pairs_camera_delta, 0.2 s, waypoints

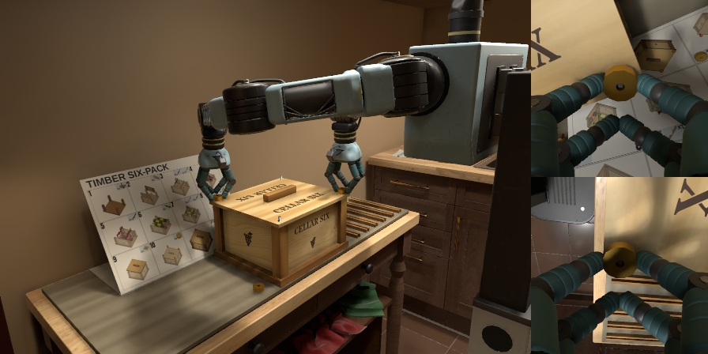R 230 26 1116, 8 94 34, -79 -14 60, 21, tips 18 -18 131, 19 19 131, -19 6 127, -19 -6 127. L -140 45 1096, 0 94 35, -93 13 -35, 20, tips 19 19 131, 19 -18 131, -19 -6 127, -19 6 127. Base. Camera 533, -3 -96 -27

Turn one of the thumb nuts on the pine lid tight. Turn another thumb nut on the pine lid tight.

R: position x=+6 y=+2 z=-10 rotation rx=+1.2 ry=+37.1 rz=+10.4 grip=-15 thumb thumb_x=+0 thumb_y=+13 thumb_z=-5 index index_x=+0 index_y=-19 index_z=-7 middle middle_x=+0 middle_y=-6 middle_z=-3 ring ring_x=+0 ring_y=+6 ring_z=-3 | L: position x=+13 y=-2 z=+1 rotation rx=+1.3 ry=+38.0 rz=+10.6 grip=-15 thumb thumb_x=+0 thumb_y=-13 thumb_z=-5 index index_x=+0 index_y=+18 index_z=-8 middle middle_x=+0 middle_y=+7 middle_z=-3 ring ring_x=+0 ring_y=-7 ring_z=-3
